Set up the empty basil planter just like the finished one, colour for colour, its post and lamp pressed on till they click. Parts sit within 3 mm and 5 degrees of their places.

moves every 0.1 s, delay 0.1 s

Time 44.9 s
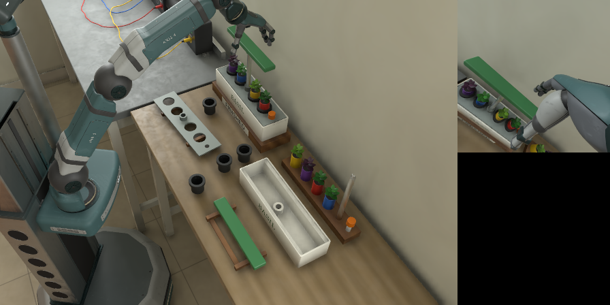C549 R517697527500600500589500546096t515488623i521606624m504606625e424687473

hold
R500498500
R500494500e500494500
R500488500e499487499
R500482499e499480499
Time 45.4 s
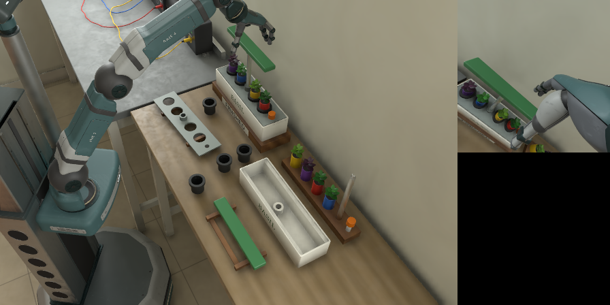C549 R517693527500600500589500546096t515488623i521606624m504606625e424685474

R500478499e501479500
R500473500e504481502
R500474500e504482502
R500477500e502480501
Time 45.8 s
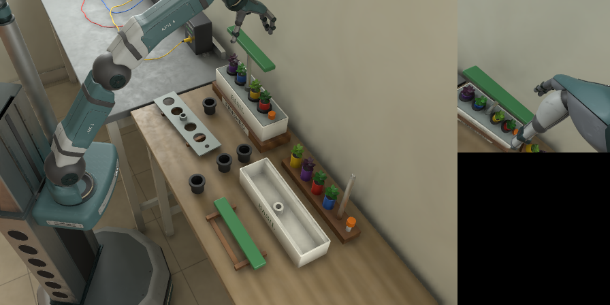C549 R517682527500600500589500546096t515488623i521606624m504606625e426677474

R500480500e500479500
R500479500e500479500
R500478500e500479500
R500478500e500479500
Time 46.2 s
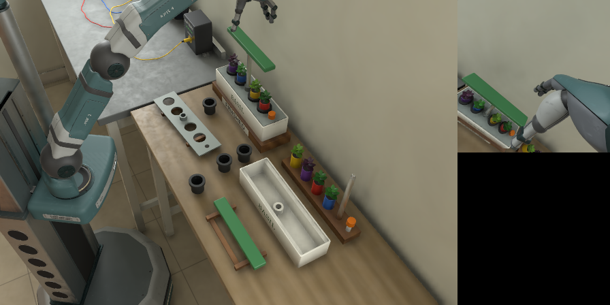C549 R517675527500600500589500546096t515488623i521606624m504606625e426668474

R500479500e499478499
R500478500e500479500
R500478499e500478500
R500479499e499478499
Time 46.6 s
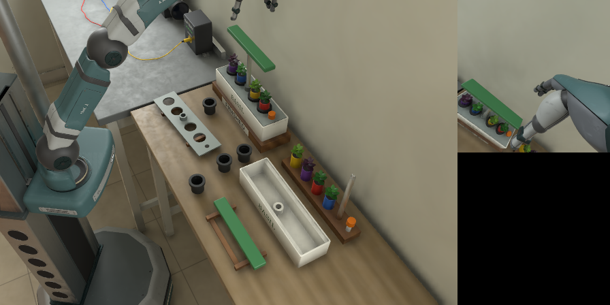C549 R517664527500600500589500546096t515488623i521606624m504606625e426659474

R500479500e499478500
R500479500e499478500
R500479500e500478500
R500479500e499478500
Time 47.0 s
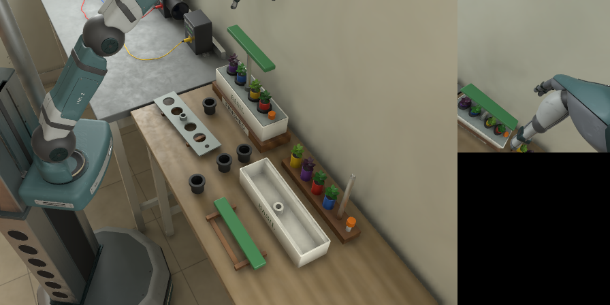C549 R517656527500600500589500546096t515488623i521606624m504606625e426649474

R500482500e497476498
R500487500e495477497
R500493499e496486498
hold
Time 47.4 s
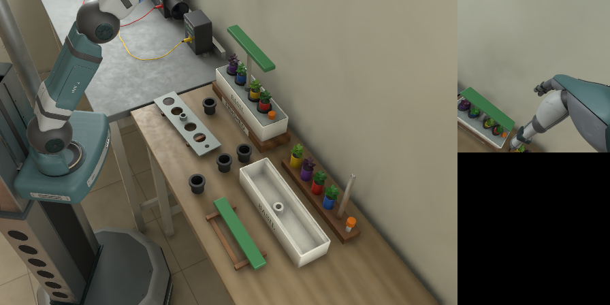C549 R517651527500600500589500546096t515488623i521606624m504606625e424641473

hold
hold
hold
B500500499
B499500494
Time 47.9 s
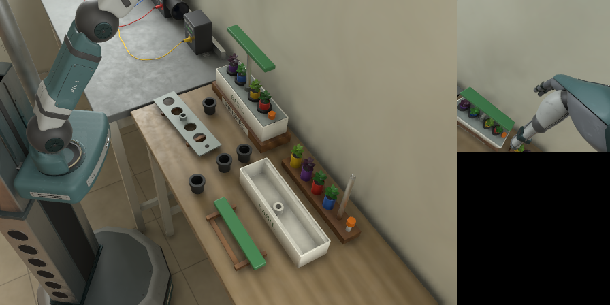C549 R517651527500600500589500546096t515488623i521606624m504606625e424641473

B498500484
B496500472
B494500461
R500500499 B493500451
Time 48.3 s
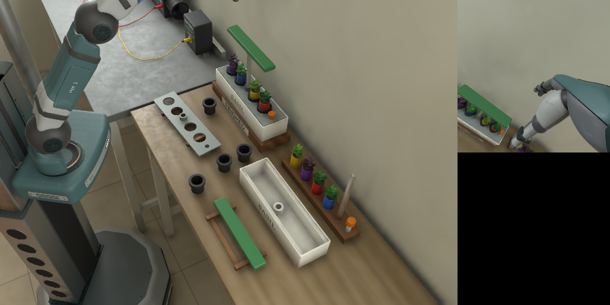C549 R520651518500600500591500541096t515488623i521606624m504606625e424641469

R500499499 B492500442
B491501435
R500500499 B490501428
B489501424
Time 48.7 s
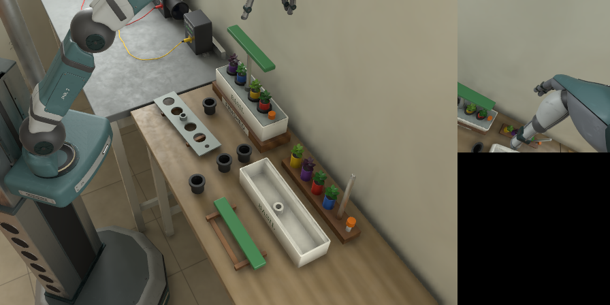C549 R526651491500600500597500525096t515488623i521606624m504606625e423641459

R500499499 B489501422
B489501419
R500500499 B489501418
B488501420
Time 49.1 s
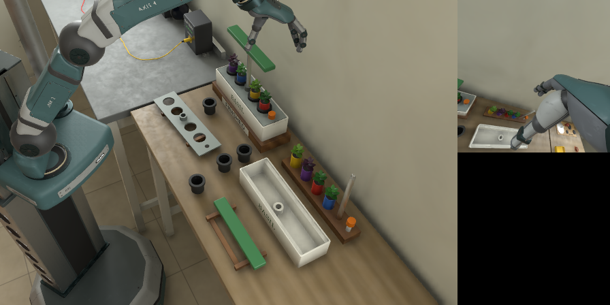C549 R526651453500600500600500501096t515488623i521606624m504606625e418641446

B489501424
B490501428
B491501434
B491501441
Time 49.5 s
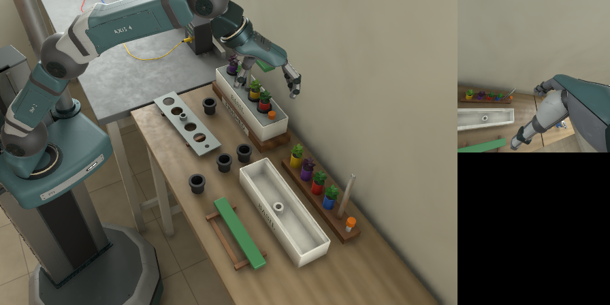C549 R518651419500600500598500479096t515488623i521606624m504606625e411641437

B493501450
R500499501 B494500459
R501500501 B496500470
B497500480
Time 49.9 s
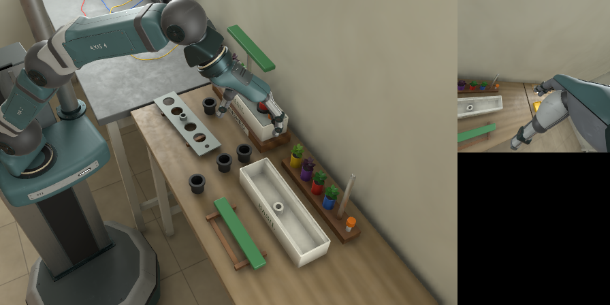C549 R509651399500600500594500466096t515488623i521606624m504606625e406641432

hold
R500500500
hold
hold
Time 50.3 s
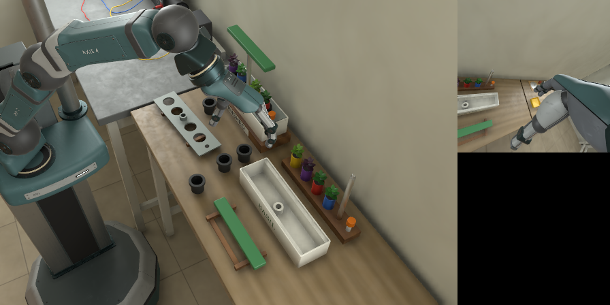C549 R507651396500600500593500463096t515488623i521606624m504606625e406641431

hold
R497506507499498500500t500501500
R495513516499496500500
R490520527498493500500t500508503i500495502m500497501
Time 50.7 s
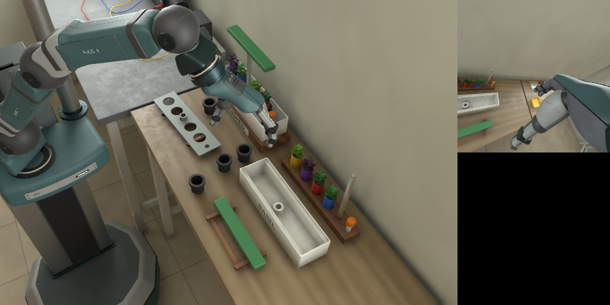C549 R506654399500600499594500466096t515489623i521606624m504606625e402638434

R488525533497491500500t500503501i500496501m500496500
R486530538497489500500t500507502m500498500
R486532541497489500500t500501500i500498500m500497500
R486533542497488500500t500507501i500495501
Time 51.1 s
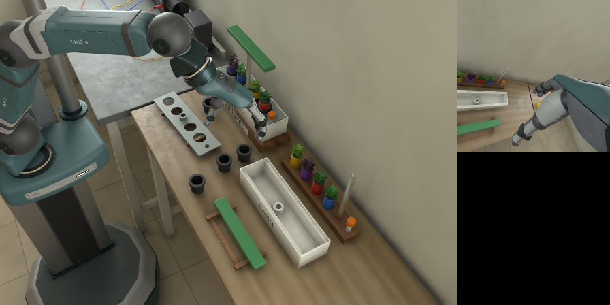C549 R501666414501600495598498480092t515495625i521601625m504603626e387630442

R486533542496487500500t500517502i500487502m500494500
R486533543496487500500t500501500i500498500m500499500
R486533543497487500500t500511501i500492501m500495500
R486533543497487500500t500493498i500504499m500497500
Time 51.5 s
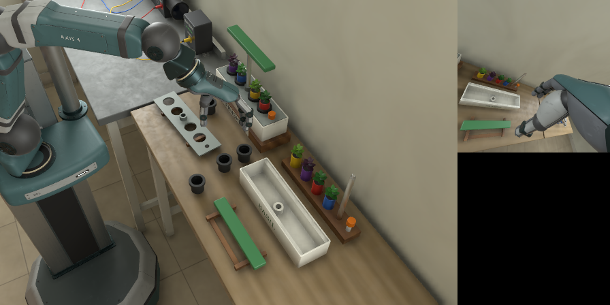C549 R496678429502599489600497497078t515503626i521594627m504599626e377627446

R485533543497487500500t500506500i500496500m500496500
R485533544497487500500t500494498i500503499m500497500
R486533544497486499500t500506500i500496500m500496500
R486533544497486499500t500496499i500501499
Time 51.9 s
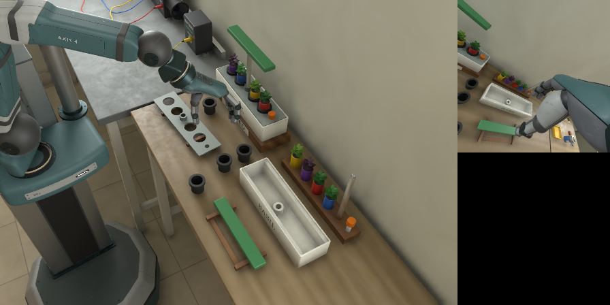C549 R489694448506599484598497519074t515504625i521592626m504594626e371626449

R485533543497486499500t500508500i500495500m500496500
R485533543497486499500t500498499i500500499
R485533544497486499500t500509499i500495500m500496499
R485533544497485499500t500498499i500499499
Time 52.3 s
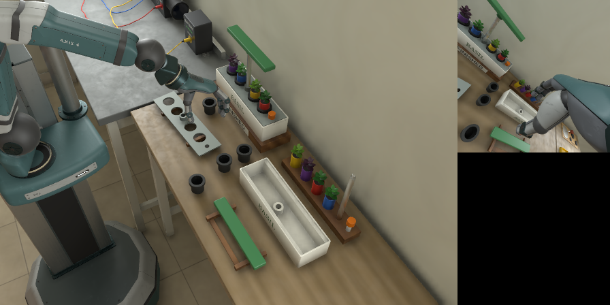C549 R483708465511598481592497539067t515507625i521589626m504590625e370626450

R484533544497485499500t500510500i500493500m500495500
R484533544497485498500t500497500i500499500m500498501
R485534544497485498500t500499500m500500501
R485533543497485498500t500497500i500500499m500498500
